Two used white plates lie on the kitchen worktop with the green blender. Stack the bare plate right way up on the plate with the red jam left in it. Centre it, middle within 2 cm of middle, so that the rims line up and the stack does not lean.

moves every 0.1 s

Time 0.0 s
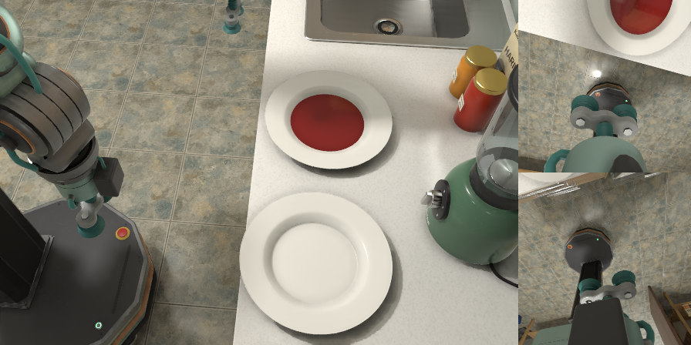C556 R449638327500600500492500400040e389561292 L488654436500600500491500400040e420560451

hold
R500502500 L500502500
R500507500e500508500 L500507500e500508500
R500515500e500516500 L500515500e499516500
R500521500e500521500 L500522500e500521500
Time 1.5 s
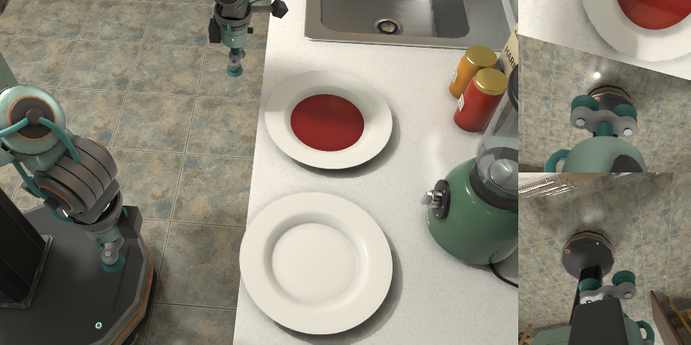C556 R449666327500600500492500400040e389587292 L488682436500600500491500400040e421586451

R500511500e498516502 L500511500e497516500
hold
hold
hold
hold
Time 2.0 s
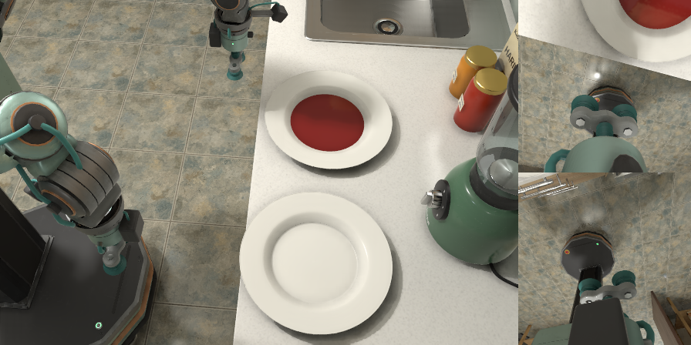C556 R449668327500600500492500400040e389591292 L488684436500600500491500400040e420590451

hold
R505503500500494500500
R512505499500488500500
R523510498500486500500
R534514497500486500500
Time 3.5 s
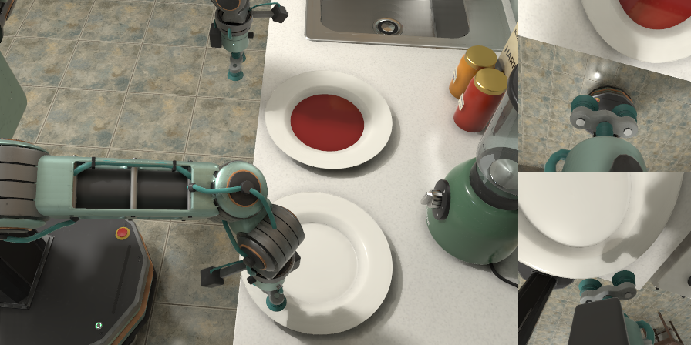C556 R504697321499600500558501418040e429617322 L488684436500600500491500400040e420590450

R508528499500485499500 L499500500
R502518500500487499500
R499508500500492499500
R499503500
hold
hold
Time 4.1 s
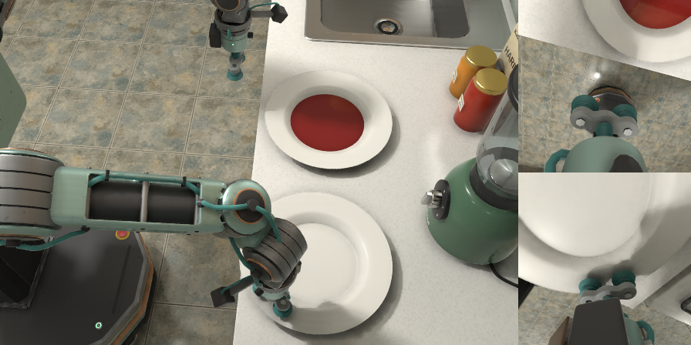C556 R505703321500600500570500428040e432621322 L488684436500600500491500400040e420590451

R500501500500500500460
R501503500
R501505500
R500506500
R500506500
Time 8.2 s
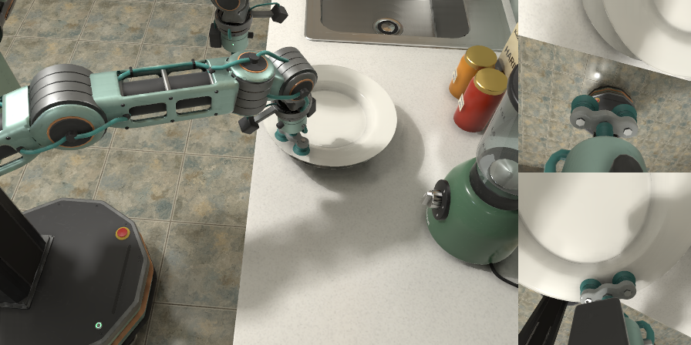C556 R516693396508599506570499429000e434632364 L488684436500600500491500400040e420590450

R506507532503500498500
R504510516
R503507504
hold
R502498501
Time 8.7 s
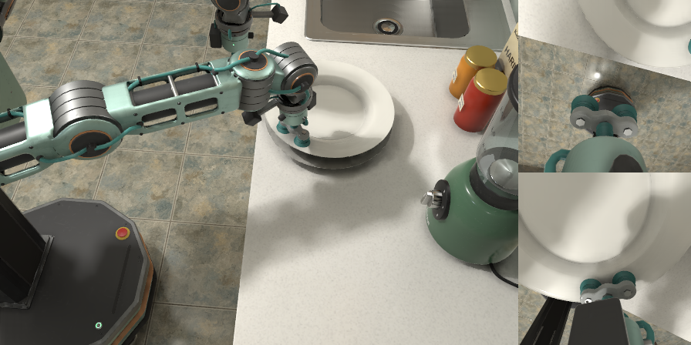C556 R517697402508599507570499429000e435644368 L488684436500600500491500400040e420590450

hold
hold
R503498500
R503500499
R503503499
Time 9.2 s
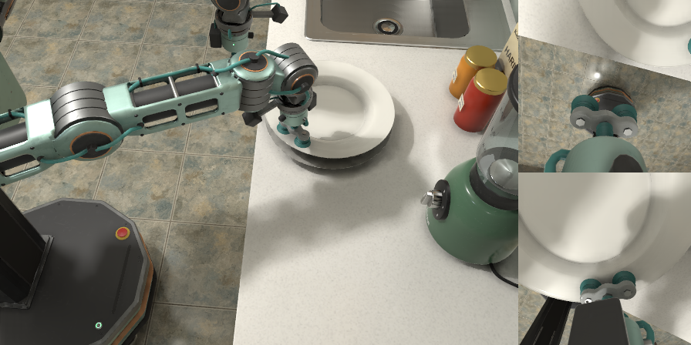C556 R517698402508599507570499429000e435645368 L488684436500600500491500400040e420590451

R503504500
R504503501
R504502501
R503504500503500497500
R502504500504500496500
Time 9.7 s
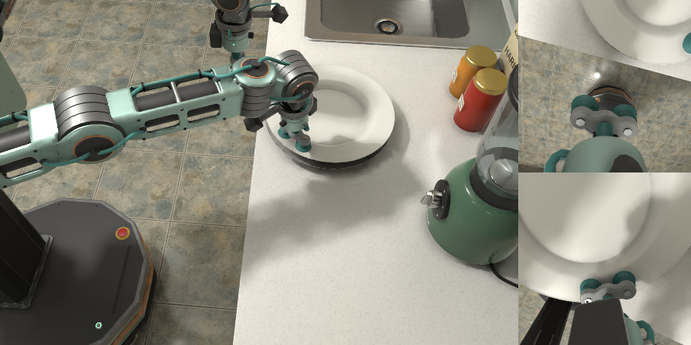C556 R518701402509599508570499428000e436647368 L488684436500600500491500400040e420590451

R502503501503500497500
R502502501
R502504501502500498500
R502504501
R502503501
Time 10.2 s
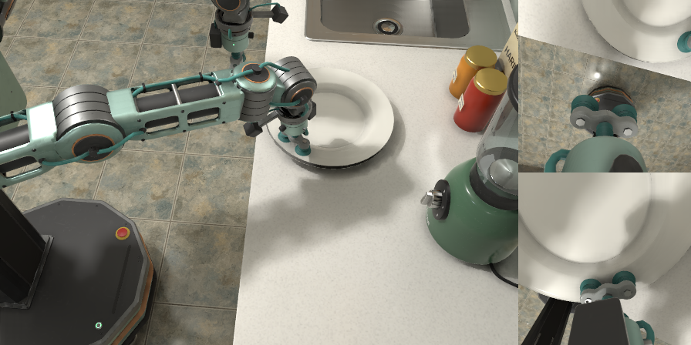C556 R518704402510599509570500428000e436646368 L488684436500600500491500400040e420590451

R502503500503500497500e502512498
R502504500e502513498 Le500500500
R500498500502500498500e500500500
R501497500e499497503 Le501498500
Re499500503
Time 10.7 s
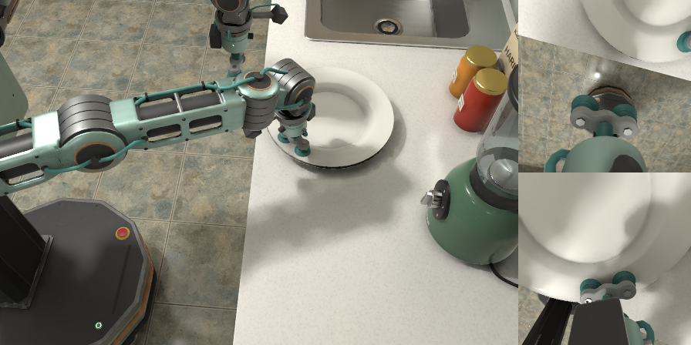C556 R518705402510599509570499428000e436650366 L489684436500600500491500400040e419591451

Re499498503 Le501497500
Re499498503 Le502497499
Re500496503 L500499500e504492499
hold
hold
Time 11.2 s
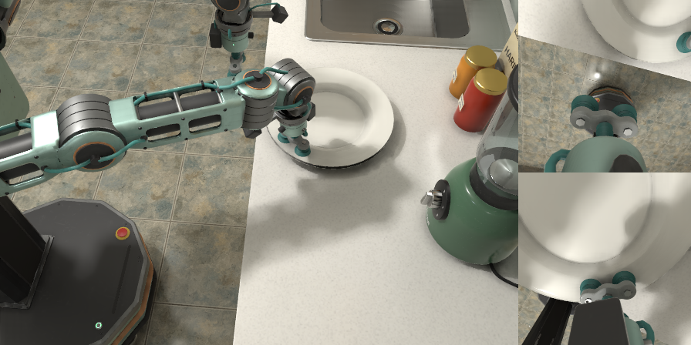C556 R518705402510599509570500428000e436650367 L489684436500600500491500400040e419592451

hold
hold
hold
hold
R503500501500500500530
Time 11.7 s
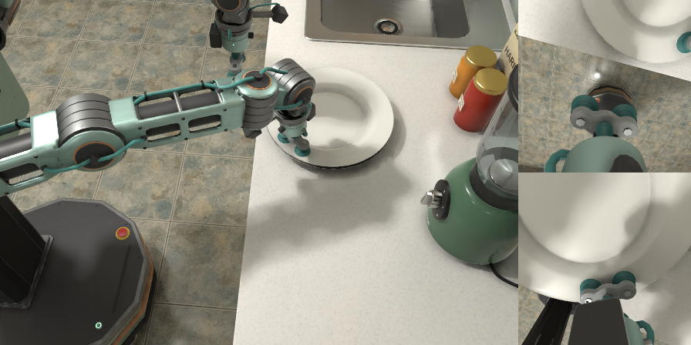C556 R518705402510599509570499428000e436649367 L488684436500600500491500400040e419592451

hold
hold
hold
hold
hold
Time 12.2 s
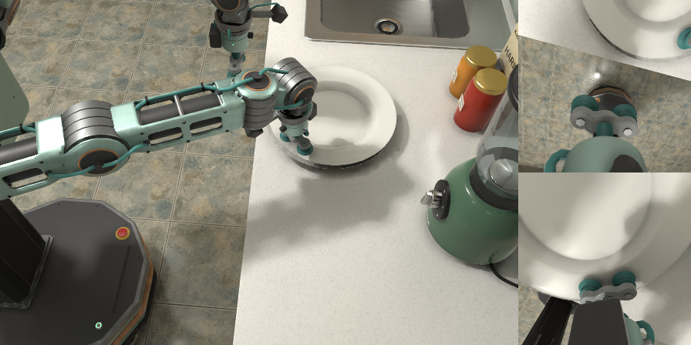C556 R518705402510599509570499428040e437654367 L488684436500600500491500400040e419592451

hold
Re501506499
Re502512499
R499502499e502516498
R500499499e501506499
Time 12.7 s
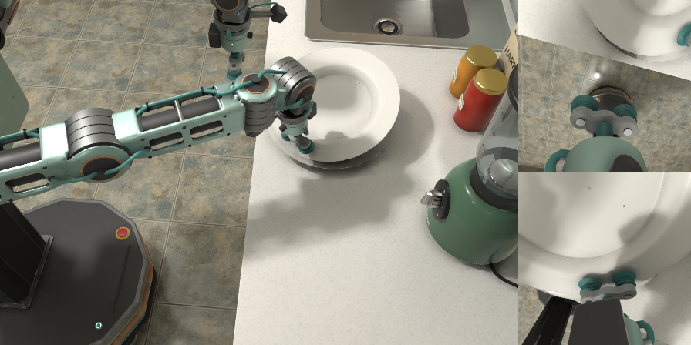C556 R518704402510599509570499428040e437657366 L488684436500600500491500400040e419592451

R500490499e500495499
R498474500e499482501
R495462499e498477497
R488456494e497462490
R482456490e493447488
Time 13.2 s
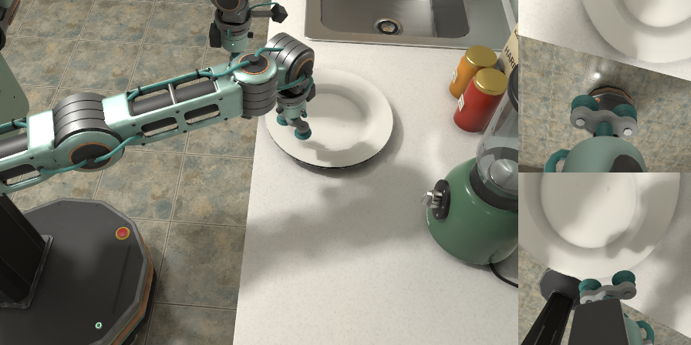C556 R516688401511599509570499428040e436647365 L488684436500600500491500400040e419592451

R476460487e487441491
R474466487
R479475490
R486485494500499501500e491480499
R493494497e497493499
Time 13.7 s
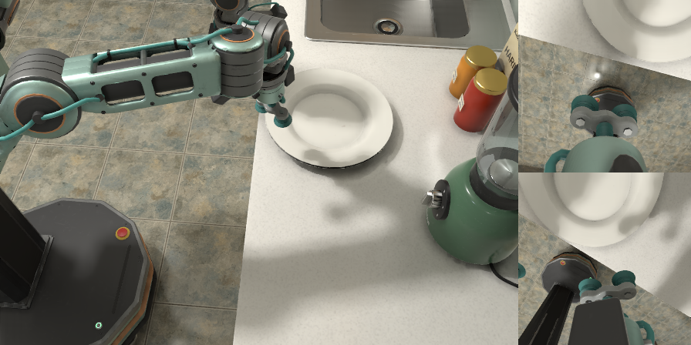C556 R506674396511599509570499429040e429624363 L488684436500600500491500400040e419592451

hold
hold
hold
hold
hold
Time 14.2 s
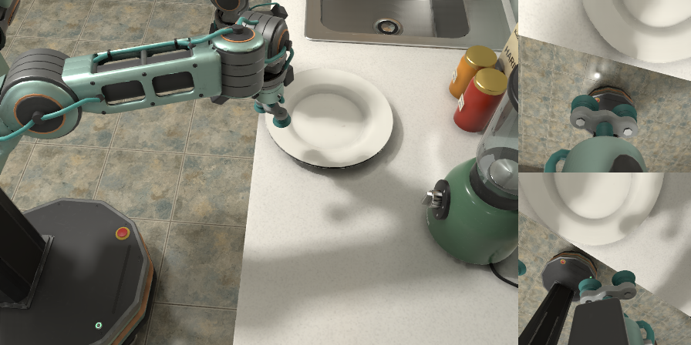C556 R505674396510599509570499429040e429623362 L488684436500600500491500400040e419592451

hold
hold
hold
hold
hold
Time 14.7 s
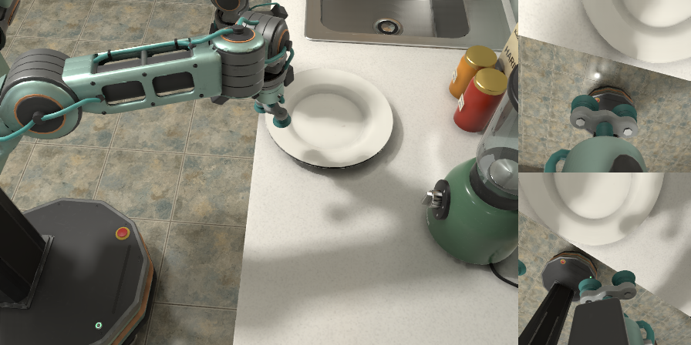C556 R505674396510599509570500429040e429623362 L488684436500600500491500400040e419592451

hold
hold
hold
hold
hold
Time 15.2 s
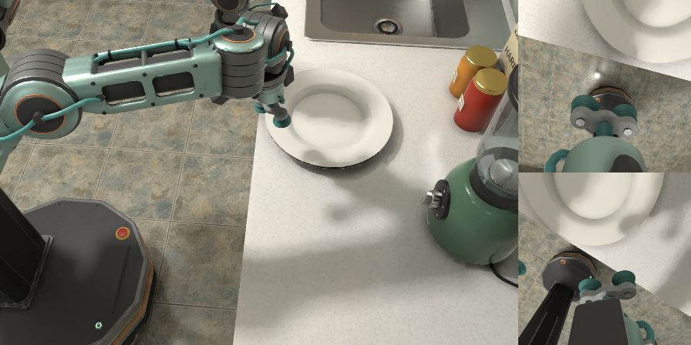C556 R505674396510599509570500429040e429623362 L488684436500600500491500400040e419592451

done
